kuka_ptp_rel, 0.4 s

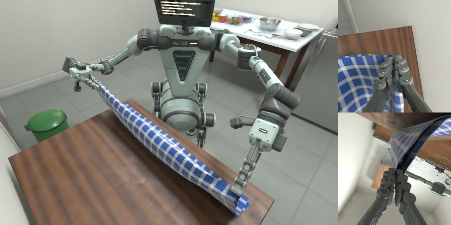R joints -23 49 49 113 -51 65 -67, 465 -380 898, 67 74 -7, -73 65 -20, 1. L joints 99 6 -96 15 -55 51 -131, 918 84 916, 64 -47 -61, 43 -44 79, 2. Torso joints 207. Camera 1164 -86 1339, -77 1 -63, -1 100 2

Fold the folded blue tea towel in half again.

R: PTP_REL {A1 0.08, A2 -0.01, A3 -0.23, A4 -0.29, A5 0.02, A6 0.05, A7 -0.29}
R: GRIP(0.0)
L: PTP_REL {A1 -0.23, A2 0.10, A3 0.03, A4 0.32, A5 -0.02, A6 -0.68, A7 -0.09}
L: GRIP(0.0)
